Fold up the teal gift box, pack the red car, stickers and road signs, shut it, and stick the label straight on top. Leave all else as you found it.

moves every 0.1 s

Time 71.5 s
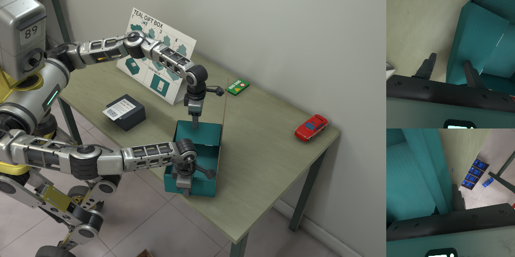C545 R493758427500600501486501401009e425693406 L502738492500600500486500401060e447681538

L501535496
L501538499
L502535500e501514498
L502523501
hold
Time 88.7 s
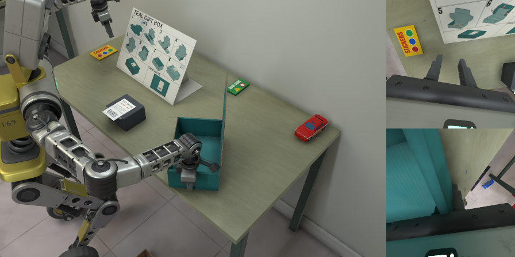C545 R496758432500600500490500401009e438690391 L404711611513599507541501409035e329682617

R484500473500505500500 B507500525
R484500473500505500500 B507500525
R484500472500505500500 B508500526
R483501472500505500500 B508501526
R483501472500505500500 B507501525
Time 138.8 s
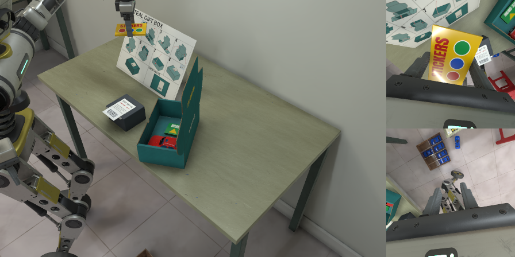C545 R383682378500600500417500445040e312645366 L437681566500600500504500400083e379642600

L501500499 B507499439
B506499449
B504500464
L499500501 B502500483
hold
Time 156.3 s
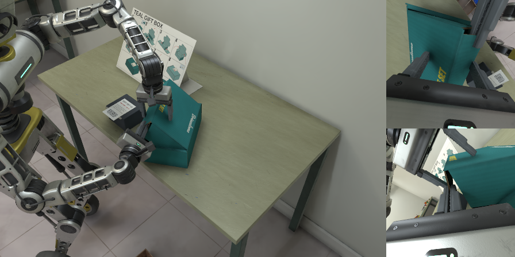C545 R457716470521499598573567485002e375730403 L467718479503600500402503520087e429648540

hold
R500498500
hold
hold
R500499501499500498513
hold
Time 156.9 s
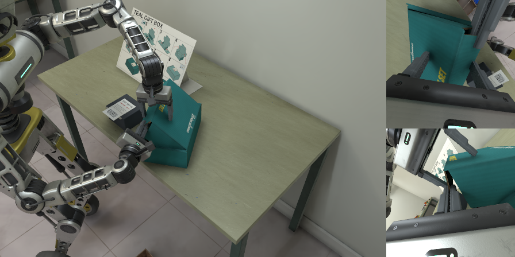C545 R457715470521499598573566484006e375730403 L467718479503600500402503520088e429648540

hold
hold
R500501497
R498502475500500501500
R498503452499502504500
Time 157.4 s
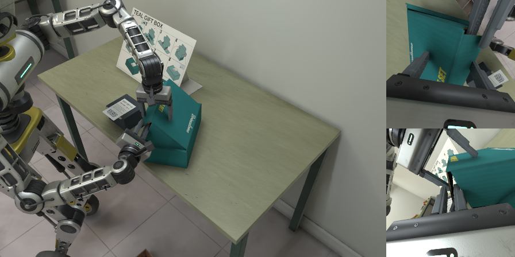C545 R456715467521500598574565484015e375730401 L467718479503600500402503520088e429648540

R512508449496509515500
R530514461493517527500
R542518473490522535500
R545519478489523537500
R546518480489524538500
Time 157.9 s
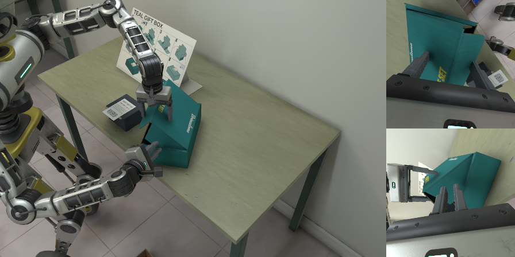C545 R471722447542528586528587458015e378722389 L467718479503600500402503520088e430648540

R546519482490524537500
R547523490491522533500
R547528502492518528500
R542532519495511517500
R536533532
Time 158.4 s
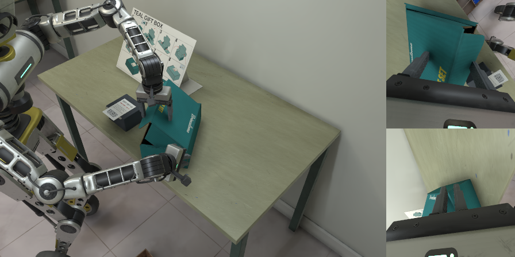C545 R494734444543562565467578447015e401707399 L467718479503600500402503520088e430648540

R523534542499501501500 L505505501
R510531546 L511510500
R502522533 L512515500500500500500
R500510515 L509518500500500498500
L505517499499500495500
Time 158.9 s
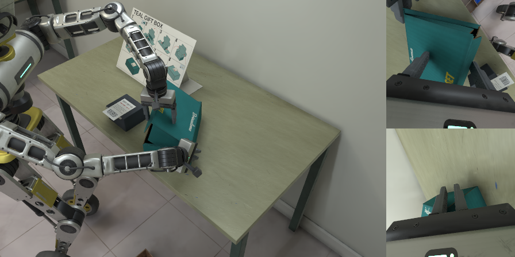C545 R503746461544564563464577447015e408704415 L470723479503600500402503520088e430652538

L502516500499500493500
L500514501
L499513501499500500500e501502499
L497513501500500504500e501504497
L496512502501500506500
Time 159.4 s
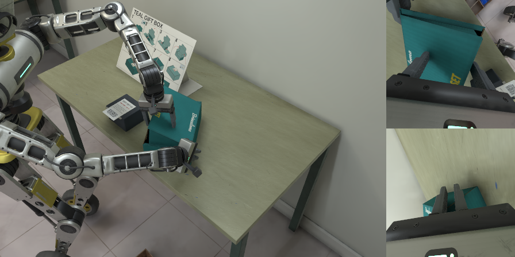C545 R503746461544564563464577447015e408703415 L469728479509600498402509520088e430652540

L496511502502500509500
R497506504 L494512503503500511500
L494512503503500509500
L494513503502500507500
L495513502501500505500
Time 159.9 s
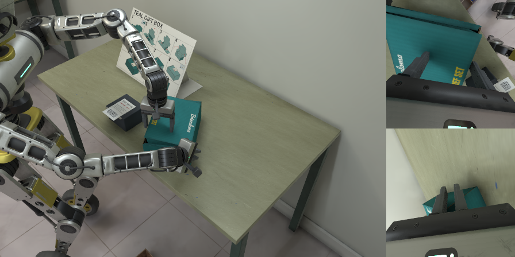C545 R503747461544564563464577447015e408704415 L467733479496600502402495520087e431657536

L496514502501499504500
L497512502
L498509502
L499508502
hold
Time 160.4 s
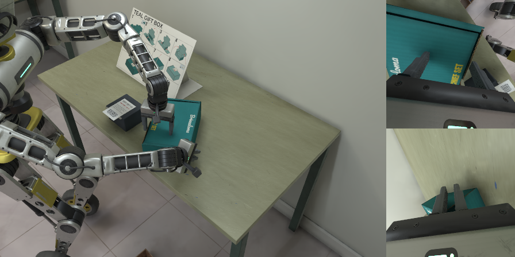C545 R502748462543564563464577447015e408704415 L466737480494600502402494520087e431660536

hold
R492484482 L500482504500497502500
R483466464 L504459508500493502500e496476510
R471458460500499498500 L513454519499480499500
R462461471499496496500e470511450 L521467530497468497500
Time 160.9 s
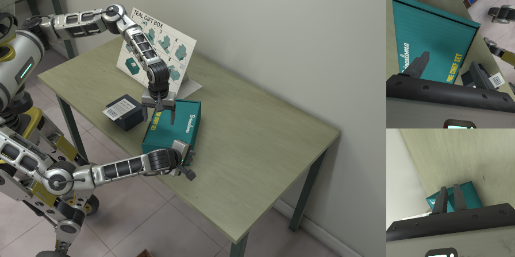C545 R496737450544564563465577447015e401708401 L468724483494600500400494506087e430653540

R455472489494489486500 L527483538496461495500
R449481506488482474500 L529491540496458494500
R448490519485477467500 L528495540497457494500e493493525
R452495527484475465500 L529496541497457494500e493493521
R456499530484474464500 L530497541496457494500e494497519
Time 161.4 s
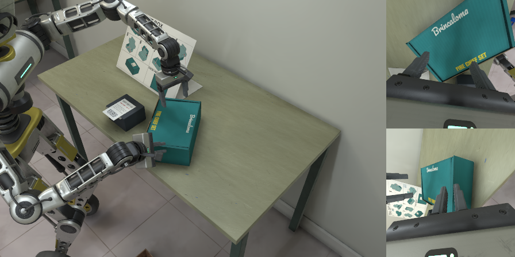C545 R471727454551556565519567428015e382716384 L483718504507600494424502435087e427648555

R457500530484474464500 L530497541496457494500e494498516
R457500529484475464500 L529496540496457494500e496498511
R457500529485475464500 L528496538497459495500e496499507
R457500529484475464500 L518497526498473496500
R458500528484476464500 L507499510
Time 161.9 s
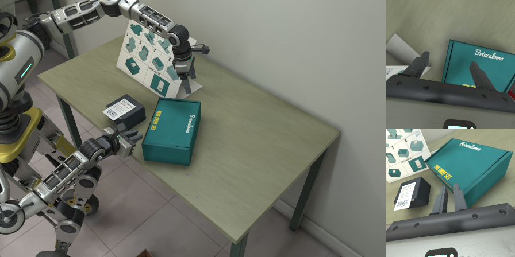C545 R450727468553543574575517436015e370718378 L497717523520598497482501402087e425648561

R458500528484476465500
R458500528484475465500 L500500499500500500500
R458500528484475464500
R458499528484475464500
R458499529483476464500
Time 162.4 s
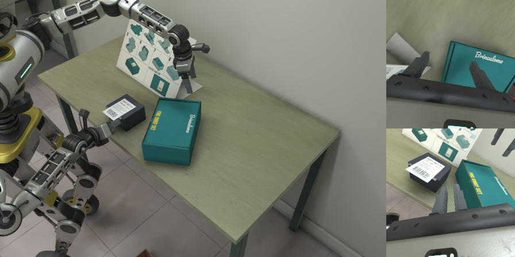C545 R428727483542534584583448480015e369715375 L498716524521598497486500401087e425648561

R458500529483476464500
R458500529484475464500
R460500527485476466500
R474500517490485478500
R490500506496494492500
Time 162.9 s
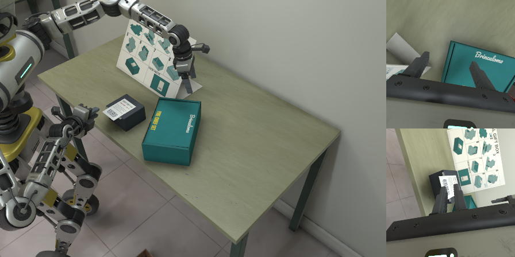C545 R406727498528538588530409529015e376715379 L498717524521598497486500401087e425648561

hold
hold
hold
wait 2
R500501500
hold
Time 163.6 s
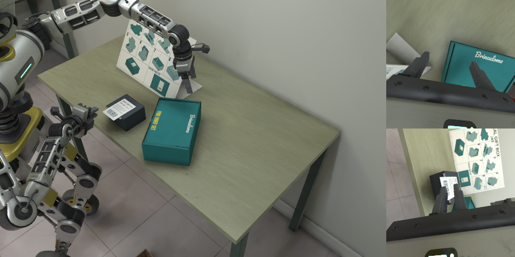C545 R405727498527538589529409530015e377715379 L498717524521598497486500401087e425648561

R500501500
hold
hold
R503510502504500496515 L500500500500500500460
R506520505508500492500 L500500500500500500460
R507525506509500491500 L500500500500500500460
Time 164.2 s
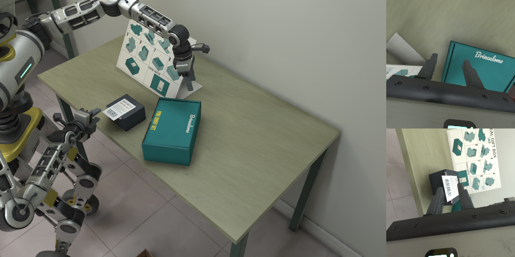C545 R407733499529529591523405523030e374717379 L498717524521598497486500401047e425648561

R507523508509500491500 L500500500500500500460
R510520510507500492500 L500500500500500500460
R513515513506500494500 L500500500500500500484
R517509517504500497500
R517505518502500498500
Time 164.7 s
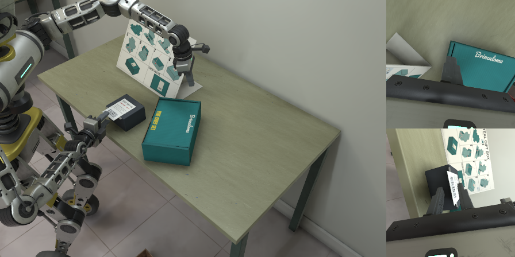C545 R413741505531516594513402513030e372723386 L498716524521598497486500401000e425648561

R511501512
R504500504
hold
hold
R500500500500500500470
hold
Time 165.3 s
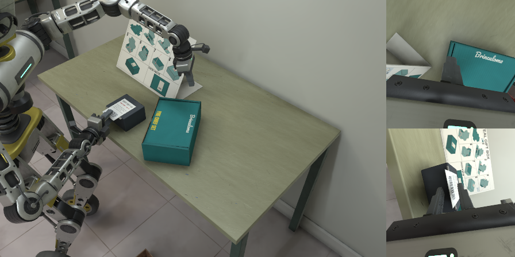C545 R416741508532515594511401512030e375724389 L498716524521598497486500401000e425648561

hold
R500505500
hold
hold
hold
hold
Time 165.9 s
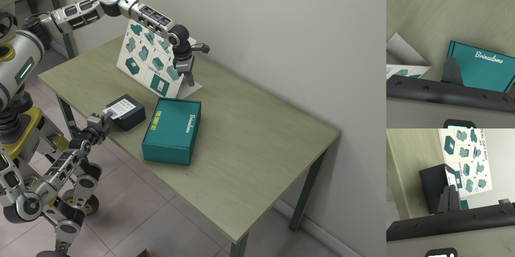C545 R416740508532513594511401511000e375724389 L497716524521598497486500401000e425648561

R500504500497500502500
R501501501494500505500
R502497501491501507500
R502493502490501509500
R504488503490500510500
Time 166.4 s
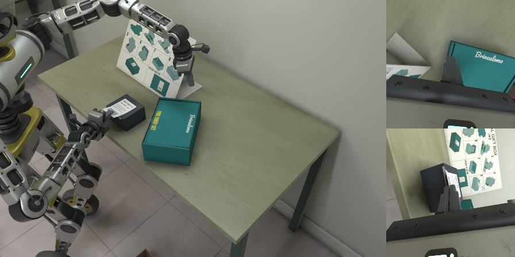C545 R416738509531526592520404520000e379721389 L498717524521598497486500401000e425648561

R503484504490500510500
R504481504490500509500
R505476505491500508500e526483510
R506472507494500505500
R505468506499500501500
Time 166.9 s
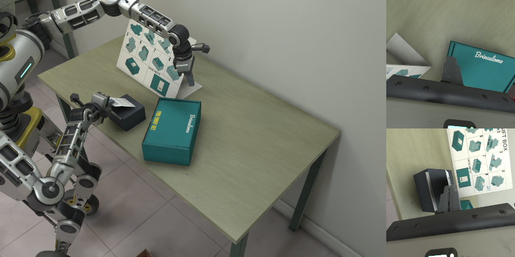C545 R419725512525544586534413535000e393713393 L498716524521598497486500401000e425648561

R503469503503500498500
R501479501503500497500
hold
hold
hold
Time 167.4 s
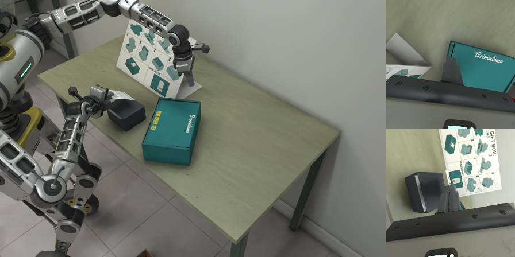C545 R420718512526541587531411533000e396710394 L498717524521598497486500401000e425648561

R514492487505508493500
R530485475510518486500
R544490473509524487500
R554499478505526490500
R560504480502527492500
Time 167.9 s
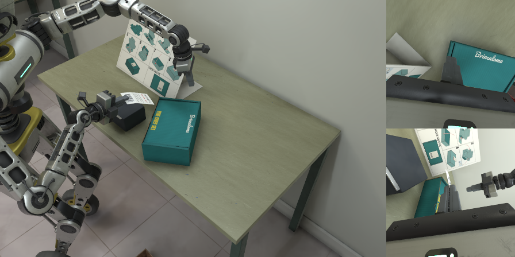C545 R440715501562524575521403513000e383721394 L498716524521598497486500401000e425648561

R560505479502528493500
R560504479503528494500
R560505479503528494500
R561505480502528493500
R556504481502526493500
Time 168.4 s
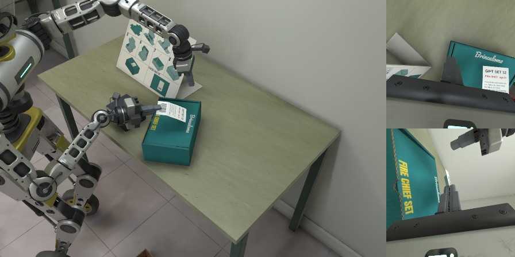C545 R472717490593512536512401500000e377732415 L498716524521598497486500401000e425648561

R534503489501517496500
R512502496
hold
hold
hold
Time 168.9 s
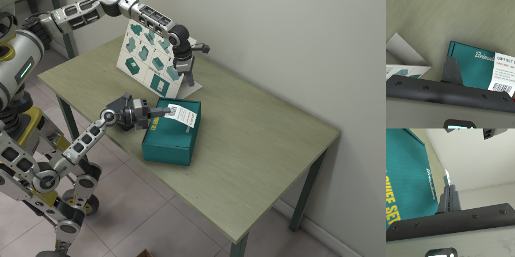C545 R478718488596509527510401498000e376733424 L498716524521598497486500401000e425648561

hold
R500499501
R500499502
hold
hold
hold
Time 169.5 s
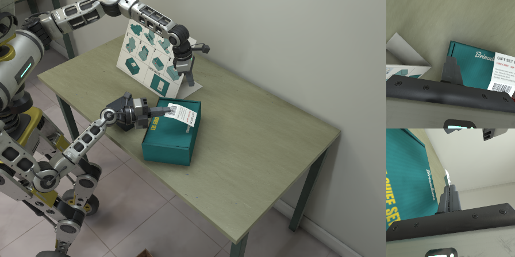C545 R478718488596509527510401499000e377733424 L498716524521598497486500401000e425648561

R493507501
R486514502501500500500 L499501497
R485517502501500501500 L497503482
R488516502501500502500 L495505466
R490516501500500503500 L494506457500501500500
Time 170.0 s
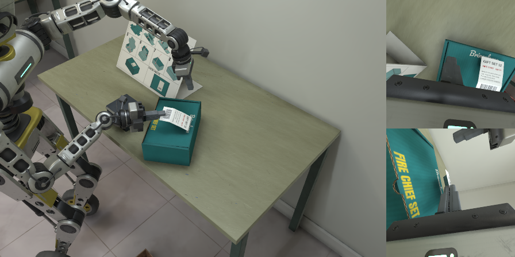C545 R472724489596510527512401497000e370735425 L496718517521598497486500401000e426648557

R491516501500500504500 L493506457e507498473
R493514501501500506500 L493505457500501500500
R495513501501500507500 L493506458
R497511501501500507500 L493512460500501501500
R498510501501500507500 L494518464
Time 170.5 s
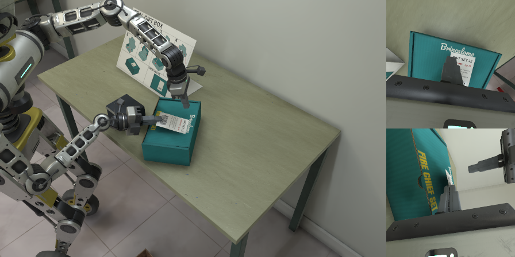C545 R469731490594520527522402496000e368736424 L493722494520598497484500401000e430650542

R498508500501500507500 L496529474
R499506500501500507500 L498535486e504517484
R500504501 L499529495e502512491
L500517498e501508496
L500511501e501508500
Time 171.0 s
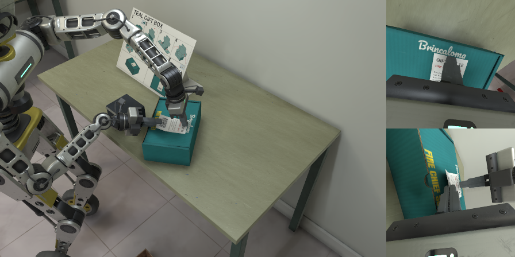C545 R468734490592528527530405495000e369736424 L491736486520598497484500401000e431657535

L500508500
L500506500
R500500500
hold
hold
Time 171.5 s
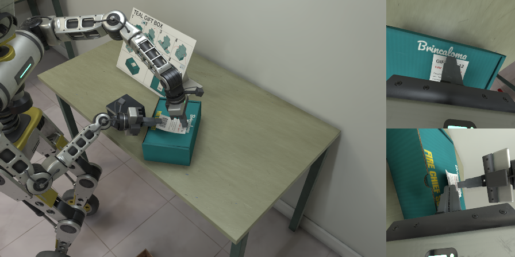C545 R468734490592527527530405494000e369736424 L491736486520598497484500401000e431658535

R500499500500500500514
R499497500
R497497501500500501500
R494496501
R482497503
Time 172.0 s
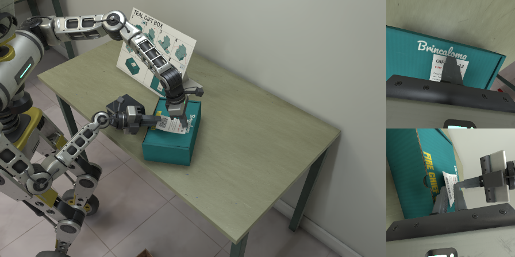C545 R467732490592528527530405494014e369736424 L491736486520598497484500401000e431658535

R470500505
R465505505e475506497
R469511505e478505495
R482525503e485503493
R496532501e493501494 L499505500
